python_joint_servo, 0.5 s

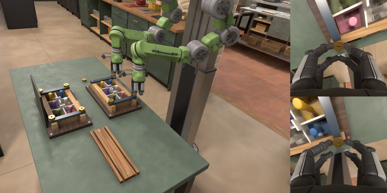R joints -4 -36 70 70 133 130 -116, 412 -174 86, 1 0 -100, -30 -96 0, 33, tips 18 -25 147, 18 25 147, -18 24 147, -18 -24 146. L joints -20 -35 81 54 137 123 -136, 417 76 89, 0 0 -100, -39 -92 0, 19, tips 19 17 146, 18 -18 146, -18 -5 142, -18 6 142. Torso joints 831. Base. Camera 964 850 697, -51 -66 -55, -82 57 9
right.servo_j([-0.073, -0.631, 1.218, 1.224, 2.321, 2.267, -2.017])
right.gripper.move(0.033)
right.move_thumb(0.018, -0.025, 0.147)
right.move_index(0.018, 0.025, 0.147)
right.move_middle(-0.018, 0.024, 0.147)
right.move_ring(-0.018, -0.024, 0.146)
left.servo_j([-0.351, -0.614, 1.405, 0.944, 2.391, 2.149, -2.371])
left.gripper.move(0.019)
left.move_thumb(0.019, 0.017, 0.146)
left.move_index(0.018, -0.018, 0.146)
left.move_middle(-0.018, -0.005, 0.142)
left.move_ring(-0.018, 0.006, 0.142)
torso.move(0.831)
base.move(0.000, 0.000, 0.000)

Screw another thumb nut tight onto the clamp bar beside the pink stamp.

right.servo_j([-0.033, -0.614, 1.327, 1.160, 2.247, 2.378, -2.132])
right.gripper.move(0.044)
right.move_thumb(0.018, -0.030, 0.147)
right.move_index(0.018, 0.030, 0.147)
right.move_middle(-0.018, 0.030, 0.147)
right.move_ring(-0.018, -0.030, 0.147)
left.servo_j([-0.352, -0.612, 1.402, 0.944, 2.389, 2.152, -2.357])
left.gripper.move(0.025)
left.move_thumb(0.019, 0.021, 0.147)
left.move_index(0.018, -0.021, 0.147)
left.move_middle(-0.018, -0.009, 0.143)
left.move_ring(-0.018, 0.010, 0.143)
